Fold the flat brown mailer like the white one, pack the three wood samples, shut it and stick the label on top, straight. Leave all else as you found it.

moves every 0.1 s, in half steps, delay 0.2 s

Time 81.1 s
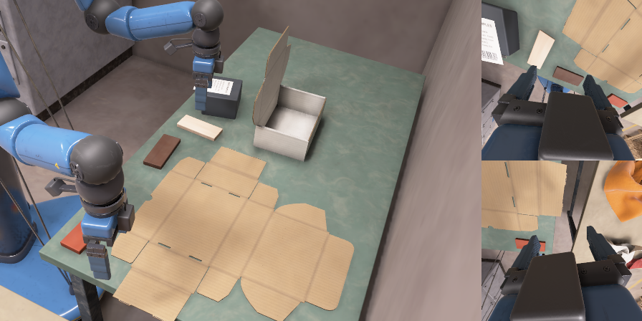C542 R458679378500600500491500400094e400646427 L493677504500600500491500400094e424641537

hold
E510498
E531495
E553491
E561489
E547492
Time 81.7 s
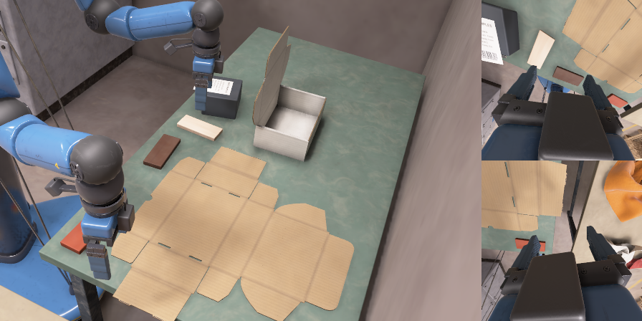C542 R458679378500600500491500400094e400646427 L493677504500600500491500400094e424641537

hold
hold
hold
hold
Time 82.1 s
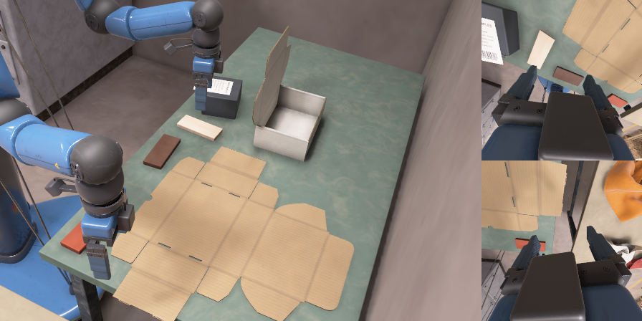C542 R458679378500600500491500400094e400646427 L493677504500600500491500400094e424641537

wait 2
R499500514500498498500 L486502527497504494500
R499502532501494494500 L475506559497510490500
R496502563501488488500 L463510580497514486500
R494502587501484484500 L458510590497516484500
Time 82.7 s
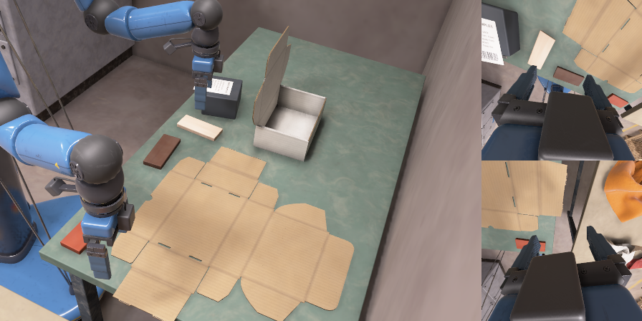C542 R458680379501600500491500400094e400646428 L493677506502600499490499401094e422643538

R493502599500482480500 L457510594497516484500
R496504603502480480500 L458510592495516484500
R498506605502480480500 L458508590497516484500
R497506603502480480500 L458508590497516484500
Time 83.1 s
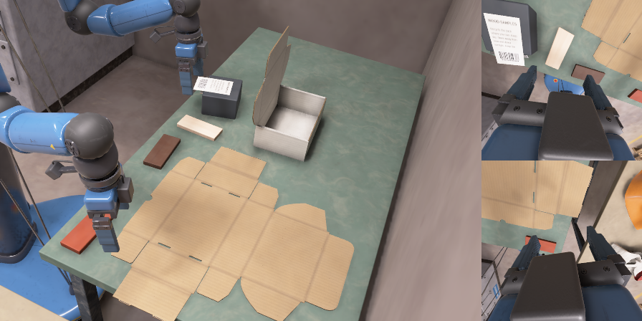C542 R458680396512599501503501400094e389651438 L484680525513599495478498402094e405650549

R495504599502480480500 L458506590497516484500
R497504593502482482500 L458504588497516484500
R497504571503486488500 L463504580499516486500
R498502542503490492500 L472504565499512488500
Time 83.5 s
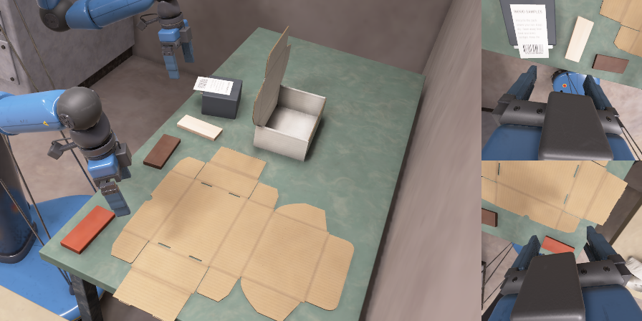C542 R457681419527596505518500402094e374652449 L475681545524597489466498406094e386652556

R502500518 L485502536499506494500
L497500510
R502502498
hold
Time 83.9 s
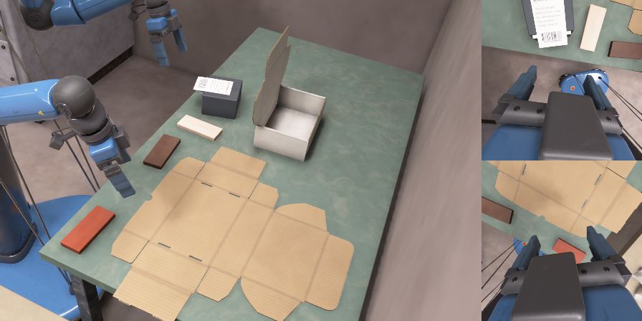C542 R456682430533594509525500403094e366652452 L468682559531594485457500410094e376652554

B501500499
B505498493
B511495485
B514494481
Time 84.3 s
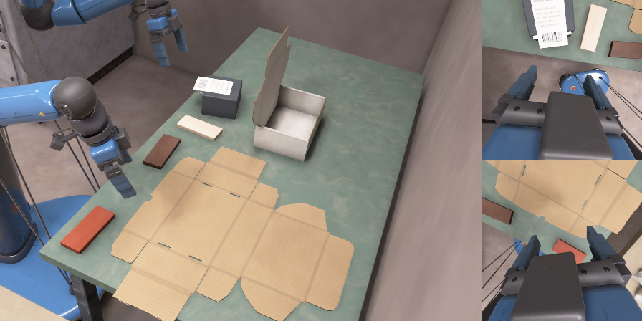C542 R456682429533594509525500403094e366652452 L469682559531594485457500410094e376652554

R506504495500500500500 B511496486
hold
B500500499
B500500498
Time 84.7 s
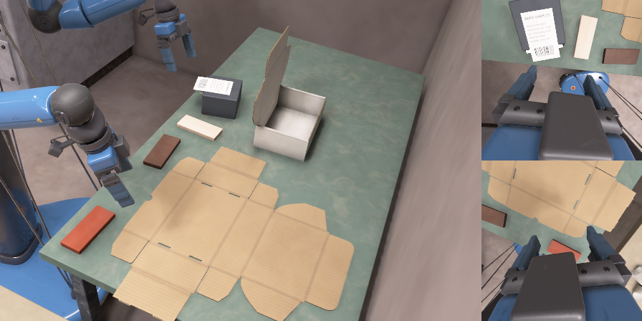C542 R458682422533594507521500402094e368652449 L476682551530594484453500412094e383652551

B501499496
B503499495
B505498494
B506498493
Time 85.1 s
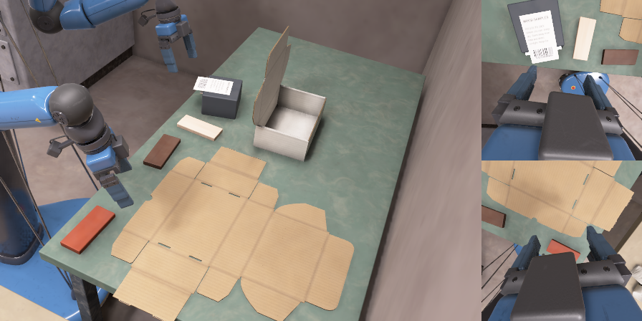C542 R457681422534594507520500402094e368652449 L476682551530594484453500412094e384652550

B506497493
B507497492
B507497490
R498498500 B507497489
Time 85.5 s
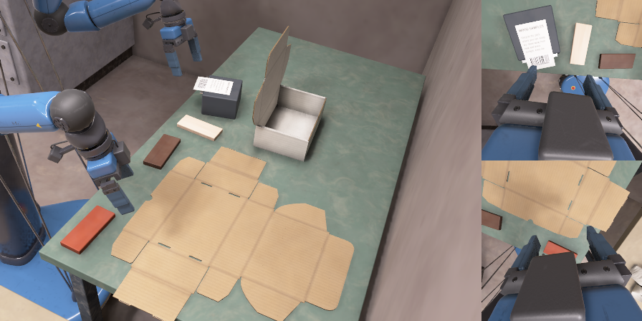C542 R458682418533594506518500402094e369652447 L480682546529594483451500413094e387652549

B508497489
B509497489
B509497488
B509496487
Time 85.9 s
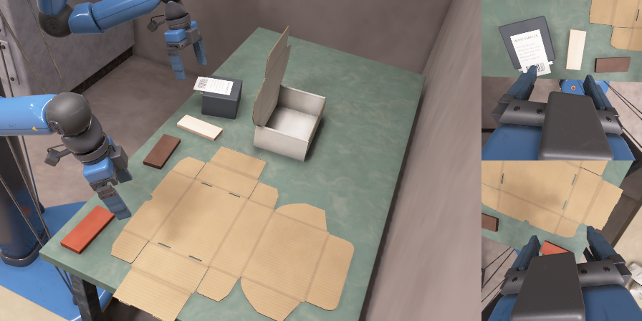C542 R458682414534594505515500401094e371652445 L484682541529594482448500415094e391652546

B509496487
B510496486
B510496486
B510496486
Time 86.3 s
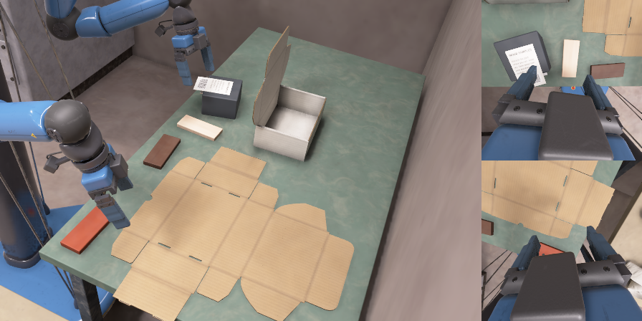C542 R459682408534594504511500401094e372652443 L489682534528594481445500417094e397652543

B510496487
B510496487
B509496487
B509496487
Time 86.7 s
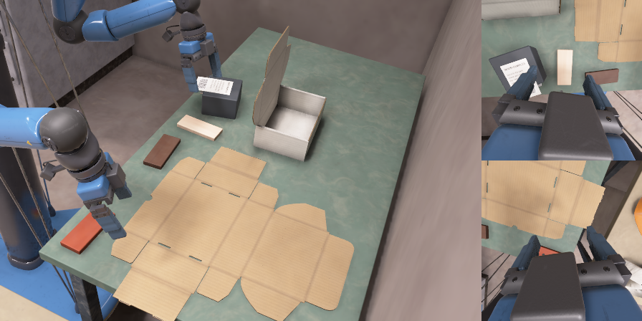C542 R459682402534594502507500400094e374652440 L495682527527594480441500419094e403652539

B509496488
B508497488
B507497489
B507497490
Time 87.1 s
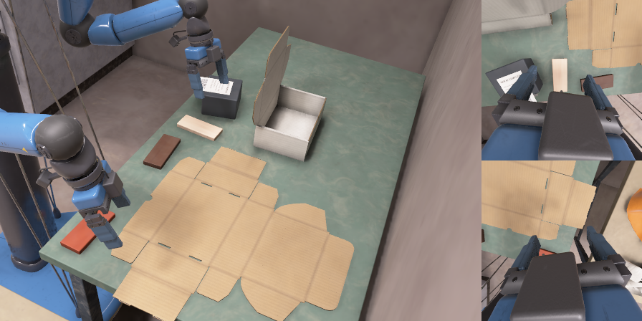C542 R458682396534594501503500400094e376652438 L499682519527594479438500421094e408652535

B507497491
B507498491
B506498492
B505498494
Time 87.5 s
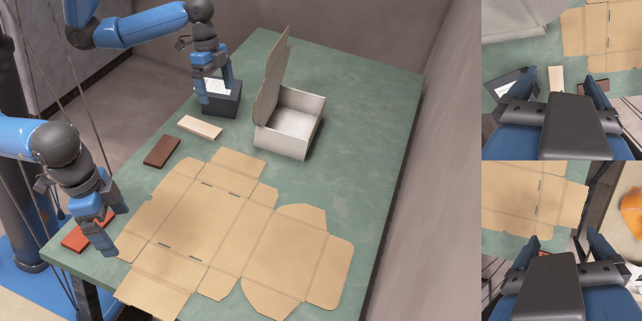C542 R458682391534594500500500400094e376652436 L503682513526594478436500423094e412652532

B504498495
B503499496
B502499496
hold
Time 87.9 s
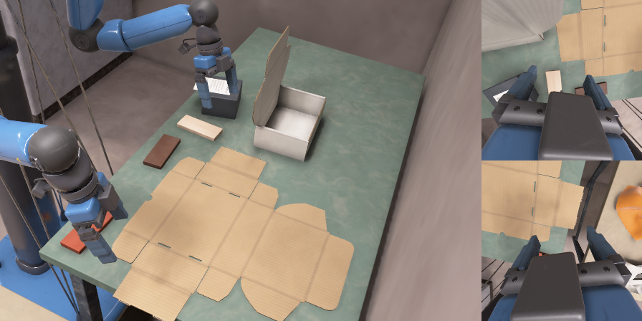C542 R458682388534594499498500400094e377652434 L505682509525594478434500425094e415652530

hold
hold
hold
hold
hold
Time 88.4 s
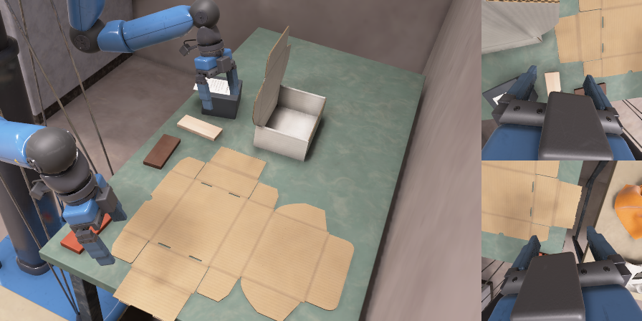C542 R458682387534594499497500400094e377652434 L506682508525594477434500425094e415652529

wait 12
R510504498500502500460 L498510473501498502460
R522512496501504502460 L497522443503496503460
R539524489501506504460 L501532420504496505460
R554534485500510506500 L509536408505494507460
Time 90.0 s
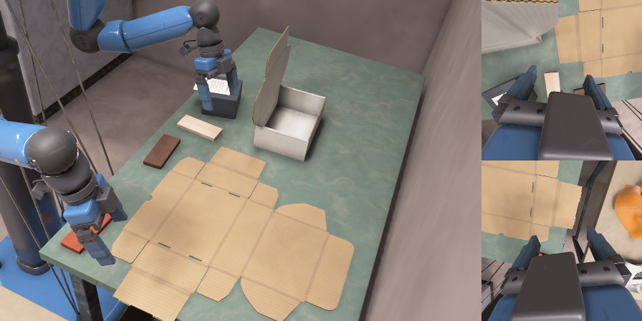C542 R458682387534594499496500400094e378652433 L506683506525594478434500425094e416652529

R568540482501514508500 L521538406505492507460
R577544482501514508460 L535538411504492505460
R577544482500514506460 L553540423502490506460
R574542481500514506460 L567540437503488507470
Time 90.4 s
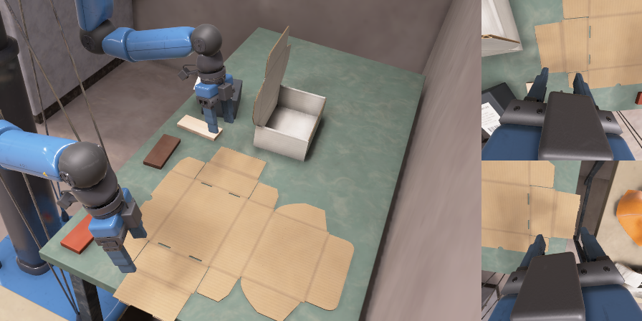C542 R469689384530596497489501401064e387652427 L507690487522596483438500422044e424652529

R574542481500514506465 L579540456502488506500
R574544481500514506500 L589538475502488506500
R571544485503514507500 L595538495501488504500
R565544485503512507500 L594536508503488503500
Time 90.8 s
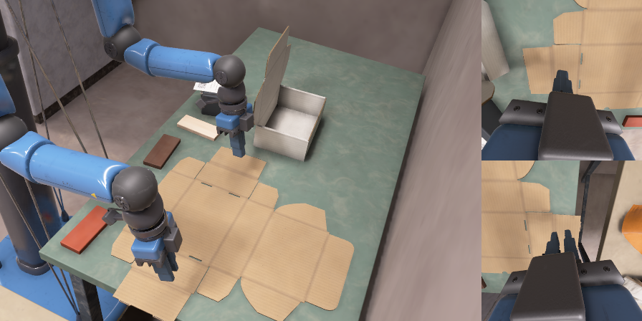C542 R487699380523597495478500402007e402650419 L521700472519597487444500417000e441650519

R546544490501508508500 L572540514504490505500
R524542495501506508500 L546544514502494506500
R507532497502502506500 L521538509502498506500
R500520500501500504500 L504526505503500503500
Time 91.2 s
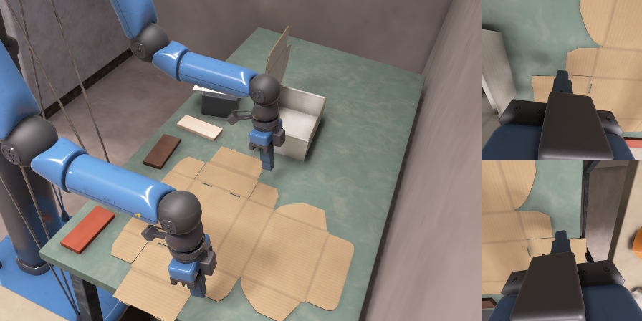C542 R500710377517598495470500405000e418645413 L540709472515598491452500412000e459644512

R498510501 L499512503503500501500
R498502501
hold
hold
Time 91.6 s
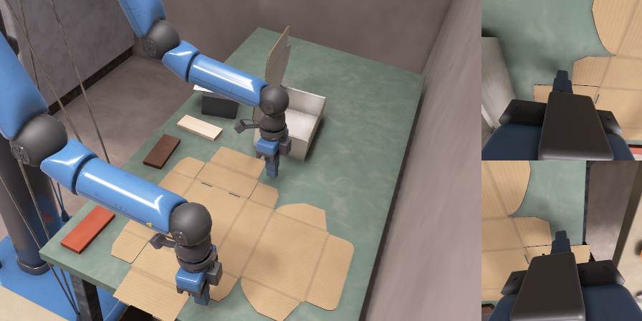C542 R502715376513599496469500405000e422643411 L543715474512599494453500412000e465641510

R502514506504500509500 L495514493504500509500
R505526513507500519500 L492526486509500518500
R508526514506500519500 L494526485509500518500
R505522513503500514500 L495522487507500512500
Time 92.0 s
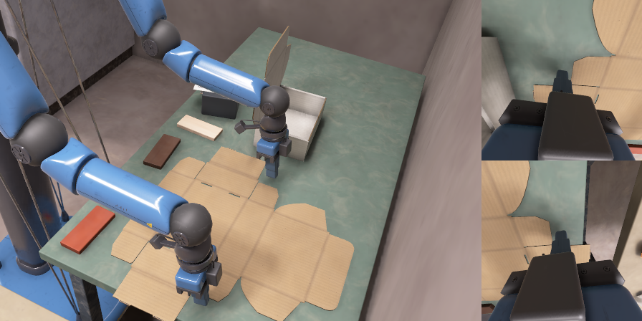C542 R501716377510599497469500405000e424642411 L543716473510599495453500412000e466640509

R503510512502500506500 L494512490
R502502510 L494502490
R501496508497500486500 L494496491494500490500
R503490507496500474500 L497490493485500478500
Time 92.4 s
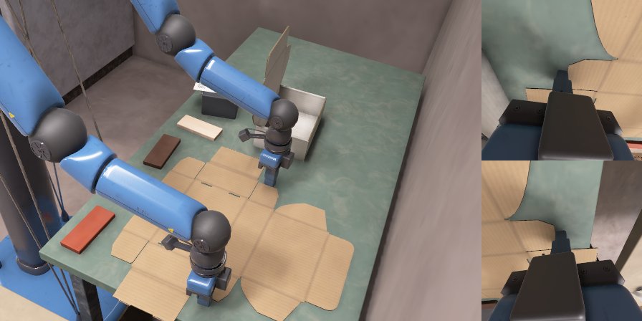C542 R503720379500600500469500405000e432636409 L542721470500600500453500412000e474634504

R504484509499500464500 L494484491476500473500
R504480511505500457500 L494480490470500473500
R504478516513502458500 L492476486463500478500
R508478520521502461500 L490474480460498486500
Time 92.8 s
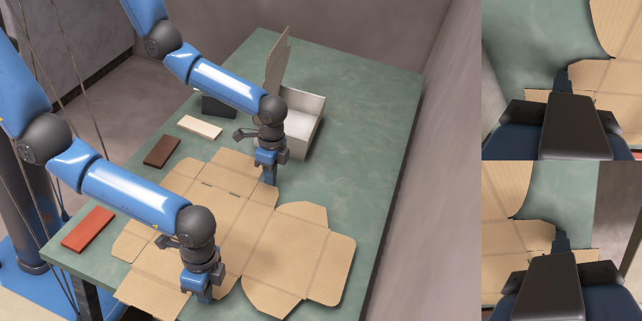C542 R503719380516599497468502405000e422643412 L542719470514599492454499411000e464641509

R510478526526504473500 L487474473461494498500
R513476533527508481500 L483476464465492510500
R517478543522510489500 L480478456474492510500
R520480546515510494500 L479482452482492509500
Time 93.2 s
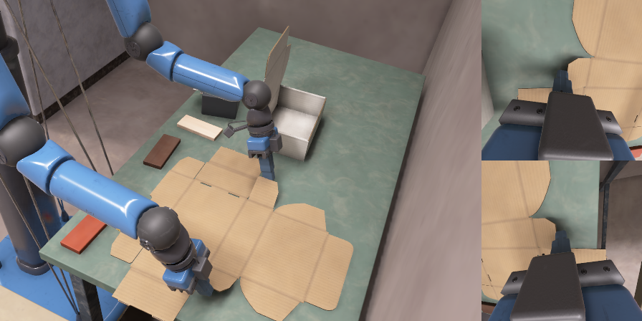C542 R504713382541591507467522408000e410648415 L540713467525591467456481412000e453647516

R522478549 L478482451
R521484554 L474488446496498501500
R524498559 L473500444
R524512559 L476514445
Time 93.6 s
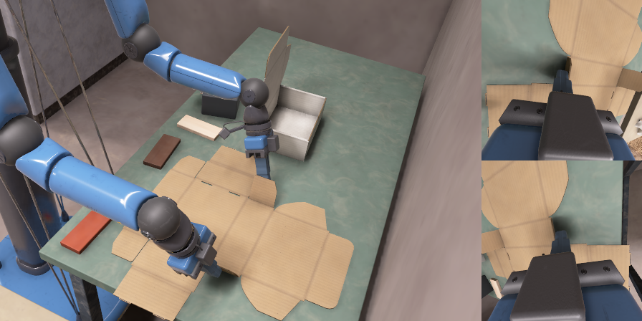C542 R508709392547587514463534414000e408649417 L536709457522587456463466414000e451648516

R521526552 L481524452
R519532542 L484530461
R514534529 L489532472
R509530516 L491528484
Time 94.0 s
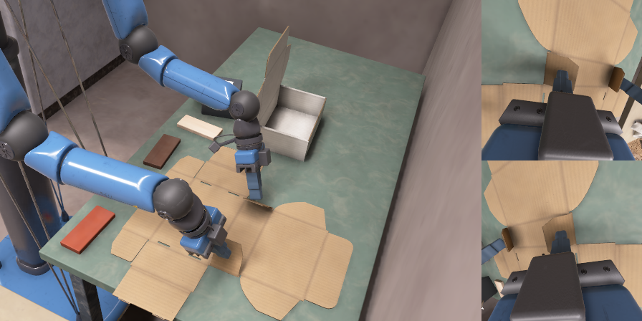C542 R513711404547587514463534413000e410648420 L531711446522587456463466414000e451647512

R503510507 L495510493
R499486503 L497488499
R496466501 L498468501
R489454500 L492454507503500501500
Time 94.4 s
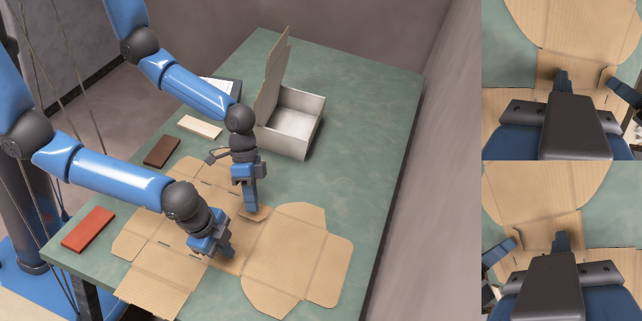C542 R515716408547587514463534413000e412648421 L529716442522587456463466414000e451646510

R461456500497500508500 L472454528508502503500
R432464501495498515500 L451464550513504506500
R412472501491496516500 L438474566517504506500
R400482497490494517500 L435482575519506505500
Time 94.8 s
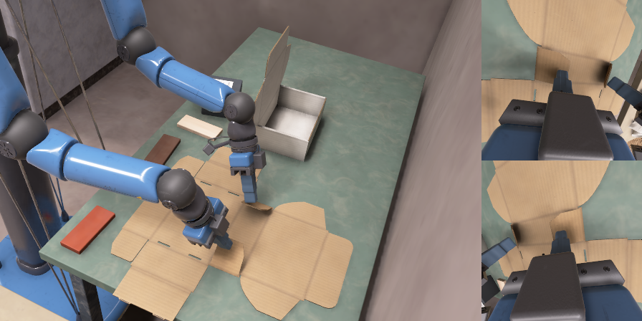C542 R511708409545588514462532413000e408649422 L527708444521588458463467413000e448648513

R398496487490494517500 L440496582520506503500
R398508476489494515500 L447508588520506501500
R401516473488494513500 L451514593519506499500
R400516471486494514500 L452516595519508499500
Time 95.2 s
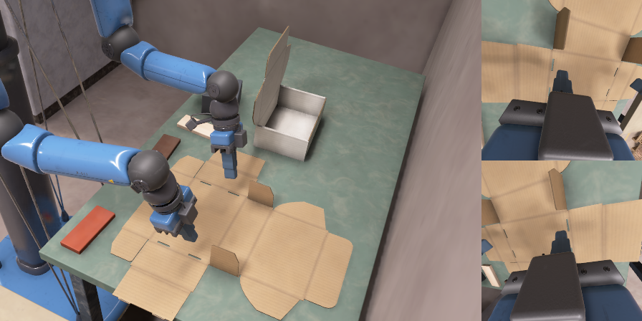C542 R490704408533594509462521410000e395652425 L513704460516594470460478411000e436651521

R398516472486492514500 L451518593519508499500
R401518473485492512500 L452518590519506499500
R412522475488494513500 L459522581518504502500
R429526479492496512500 L466526567514504503500
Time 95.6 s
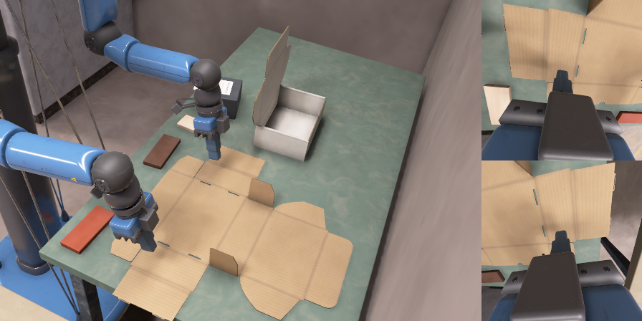C542 R468707401523597501466509407000e380652430 L502707480516597482455491411000e423652529

R461532488496498510500 L481530538510504504500
R488530496499500509500 L494530513507502506500
R501518497 L503520501
R502506499
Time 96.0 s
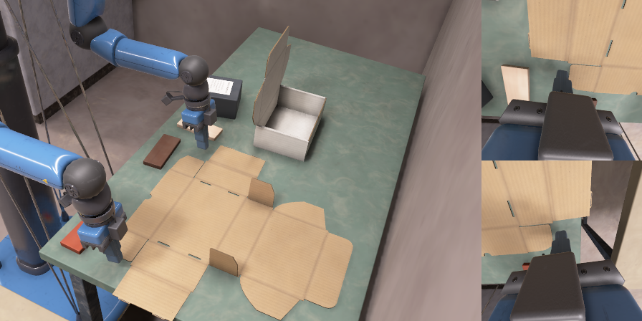C542 R453713397515599495469500405000e372651434 L495713494514599492453499412000e415651533

hold
hold
hold
R500500500
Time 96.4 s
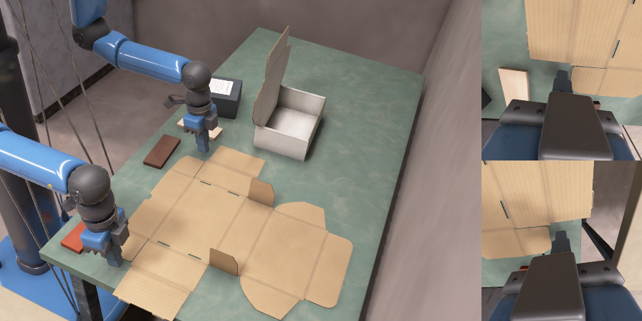C542 R453715397513599496468500405000e373651433 L495715494512599493452500412000e416652532

R501508504502500506500 L497508497504500505500
R503518514506498515500 L493520492508498514500
R506524519506498519500 L492526490509498518500
R507522517504500516500 L494522490508500514500
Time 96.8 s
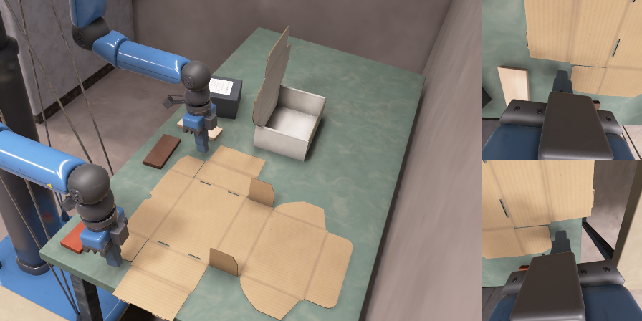C542 R453716397512599496468500405000e374651433 L495716494511599494452500412000e417652532

R505516513504500509500 L494514490504500509500
R504506511 L494504491501500504500
R502500510500500494500 L495498493496500495500
R501494508496500480500 L495492493489500483500
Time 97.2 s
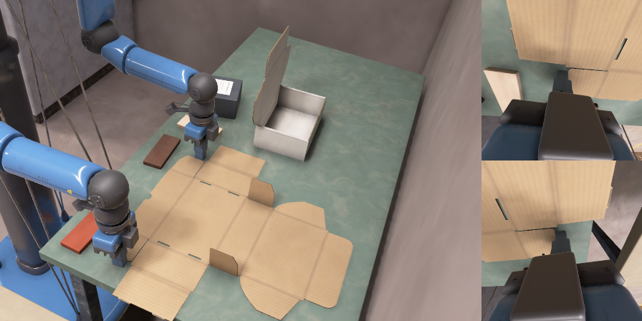C542 R454720401500600499469500405000e380652430 L493721492500600500453500412000e423652529

R501488508496500469500 L497486493480500476500
R504482509502500461500 L496484491470500473500
R505480513511502457500 L494482490463500478500
R506480515521502460500 L492478486457498485500
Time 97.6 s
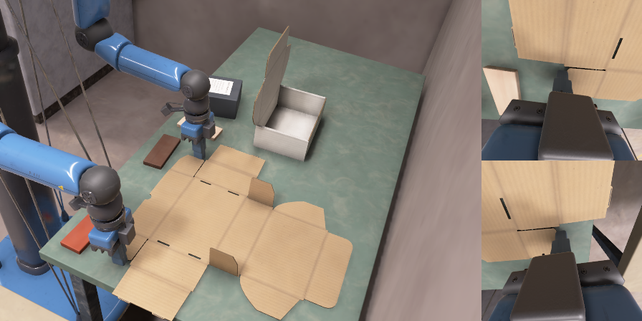C542 R455719401512599496469500405000e373651432 L493719492511599494454499411000e416652533

R507478519525504466500 L492476480459496495500
R513474527525508477500 L491474471465492503500
R517474536523510487500 L486474465473490507500
R518478545518510491500 L480478456481490507500
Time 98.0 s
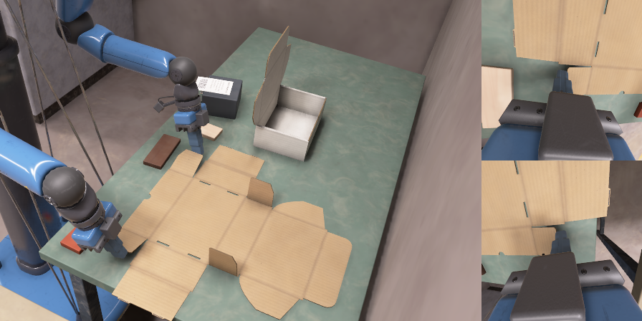C542 R455715403539592506468520407000e365649440 L492714490523592468455480413000e404650536

R520478546510508494500 L481478452491492504500
R521480552 L477480449
R523492558 L474492446498500501500
R524506559 L474506441
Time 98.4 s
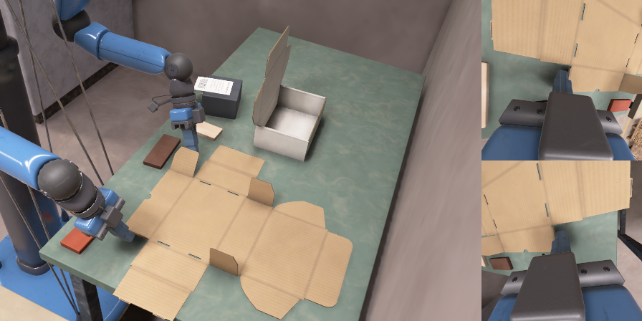C542 R459709412547587514463534413000e361648440 L489709481522587457463467413000e402649538

R524520555 L478520444
R523528547 L481530452
R516532535 L485532463
R509534522 L489532478
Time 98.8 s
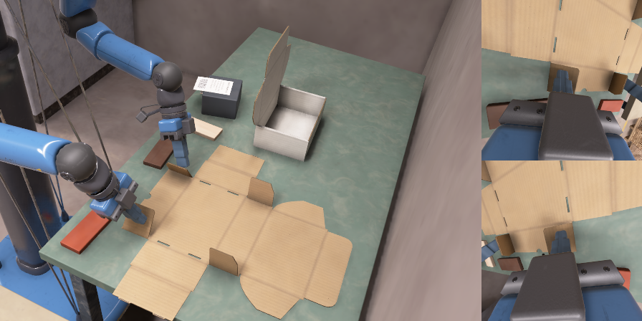C542 R464710424547587514463534413000e359648434 L483710469522587457463466413000e407649542

R503522512 L494520490
R502500506 L497500497
R501480502 L499480498
R500462500 L500464500
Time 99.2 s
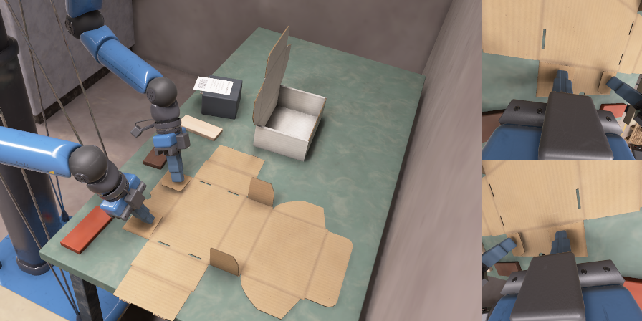C542 R467717430547587514463534413000e361649431 L481717463522587456463466413000e410650542

R500460500 L500462500
R500472500 L500472500
R506482498501500502500 L500476500503500501500
R515488494501500504500 L503474501505502502500
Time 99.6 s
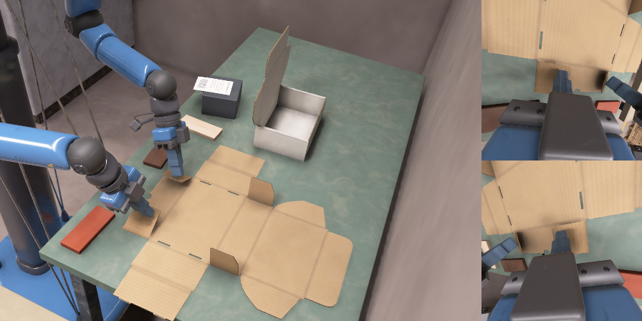C542 R467710430547587514463534413000e360649431 L481710463522587456463466414000e409650543

R534490489502498506500 L504466505510506504540
R554488483503496507500 L506454509517510506540
R564486481504492509540 L506458510519520505540
R561486485501484508540 L502476510518536502540
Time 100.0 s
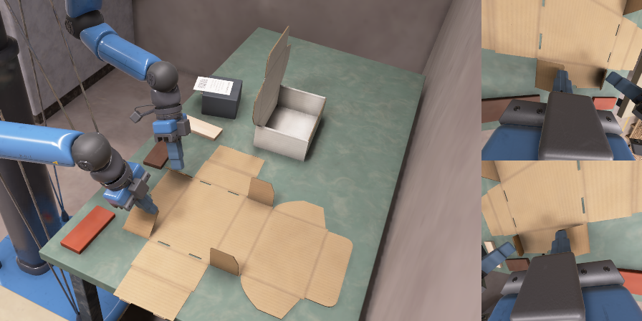C542 R470707429545588516463534414000e365650431 L481704464520589460462469413000e410650541

R548490492497470503540 L500492511516550498540
R529496502492456497540 L500500511516556496540
R519500510489448494540 L498502512515556494540
R515500511486446493540 L498502512515556494540
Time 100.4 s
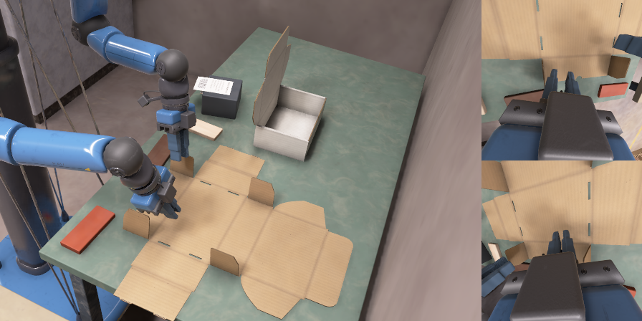C542 R483704426538590522473533409015e382652429 L482698466510594469441480422026e415651536

R515500511488444492540 L499502513515556494537
R516502509489444494536 L503502512513556495500
R516502509488444492500 L503502512513556495500
R517500510488444492500 L503502512515558494500
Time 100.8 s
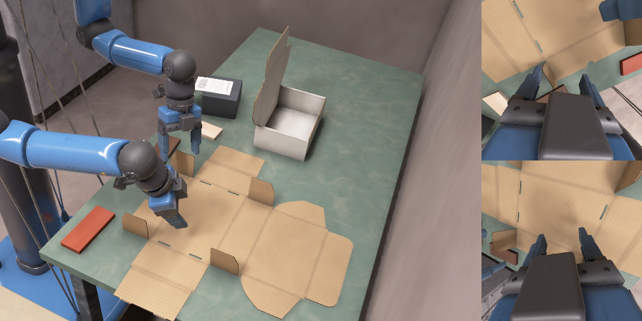C542 R487704428533590528514525404072e389652427 L481698469502597477413491452084e419652533

R516500509488444492500 L501502513515556494500
R514500509486444493500 L501502513515556494500
R514500509486444493500 L503500512513556495500
R516500507488444492500 L503500512513554495500
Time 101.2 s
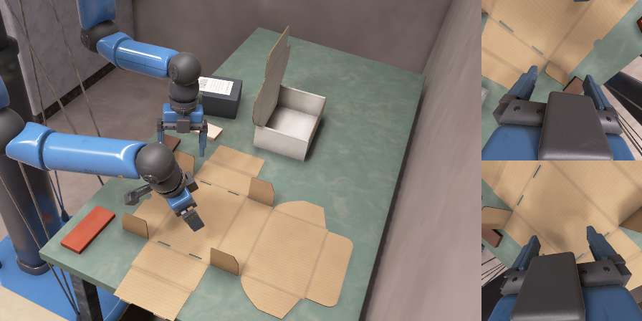C542 R491705430525591532554514417094e397651426 L482699471498599488400497493092e423652530

R516504509489448494500 L502502510511544496500
R520506513489454494500 L501502508507530497500
R528512521493466494500 L501500504506518498500
R534518532497482497500
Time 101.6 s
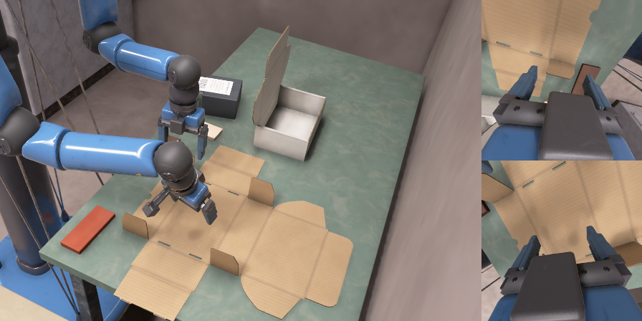C542 R494705431517593532584504446094e405650425 L482699474499600498405500532092e424652529

R539522538
R539524538
R532522532500500500500
R522514523
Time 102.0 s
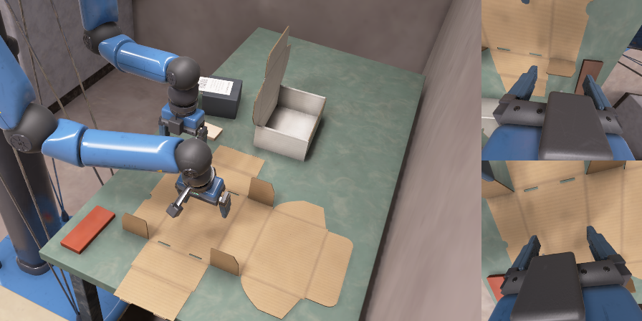C542 R501709438514594532592500461094e414647426 L482700474500600500408500539092e425652528

R511506513
R504502505
hold
hold
